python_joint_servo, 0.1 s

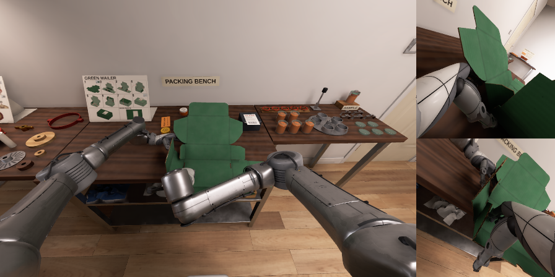R joints 61 17 -87 119 26 -106 113, 475 87 807, -2 0 -100, 100 -6 -2, 104, tips 9 -10 133, 25 112 135, 6 113 136, -12 114 131. L joints 55 36 -48 51 135 -67 -16, 694 121 822, -54 -72 -44, -80 60 0, 91, tips 10 3 134, 25 -105 135, 6 -104 136, -11 -105 131. Torso joints 678. Base. Camera 141 -1 1384, 75 -2 -66, -3 -100 0
right.servo_j([1.073, 0.296, -1.513, 2.080, 0.452, -1.854, 1.966])
right.gripper.move(0.104)
right.move_thumb(0.009, -0.010, 0.133)
right.move_index(0.025, 0.112, 0.135)
right.move_middle(0.006, 0.113, 0.136)
right.move_ring(-0.012, 0.114, 0.131)
left.servo_j([0.958, 0.633, -0.845, 0.889, 2.350, -1.174, -0.282])
left.gripper.move(0.091)
left.move_thumb(0.010, 0.003, 0.134)
left.move_index(0.025, -0.105, 0.135)
left.move_middle(0.006, -0.104, 0.136)
left.move_ring(-0.011, -0.105, 0.131)
torso.move(0.678)
base.move(0.000, 0.000, 0.000)

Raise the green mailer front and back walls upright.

right.servo_j([1.072, 0.299, -1.513, 2.083, 0.451, -1.854, 1.965])
right.gripper.move(0.103)
right.move_thumb(0.008, -0.010, 0.133)
right.move_ring(-0.011, 0.113, 0.131)
left.move_ring(-0.011, -0.106, 0.131)
